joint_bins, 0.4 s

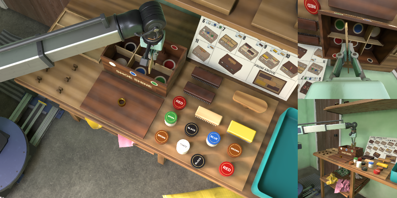R joints -42 98 235 203 0 -98 119, 710 597 171, 0 0 -100, -97 -23 0, 3. Torso joints 588. Base. Camera 986 93 1236, -19 31 -93, 88 47 -2

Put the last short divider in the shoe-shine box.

128 123 126 126 129 133 143 0 128 128 128 128
